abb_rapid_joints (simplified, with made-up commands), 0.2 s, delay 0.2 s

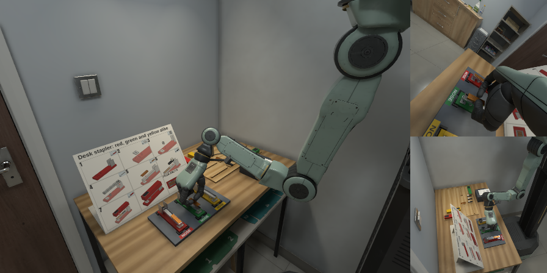R joints -17 5 109 35 -98 -60, 452 241 834, 0 0 -100, 6 100 0, 0, tips 22 42 129, 25 68 131, 8 54 76, -14 52 68. Torso joints 647. Base. Camera -30 630 1383, 66 -63 -41, -70 -71 -2
MoveAbsJ [-17.0,5.2,108.8,34.5,-97.8,-59.9], v10, fine, tool0;
g_MoveTo 0.1;
Set_thumb [22.2,42.0,128.6];
Set_index [25.5,68.1,131.1];
Set_middle [8.1,54.3,76.1];
Set_ring [-14.2,52.0,67.8];
Set_torso [646.8];
Set_base [0.0,0.0,0.0];

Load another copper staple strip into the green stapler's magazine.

MoveAbsJ [-15.5,6.2,106.3,37.3,-98.5,-55.9], v60, fine, tool0;
g_MoveTo 0.2;
Set_thumb [23.3,49.7,124.8];
Set_index [25.6,61.2,127.8];
Set_middle [8.2,53.4,76.7];
Set_ring [-14.3,52.1,67.8];
Set_base [-0.1,0.0,0.0];
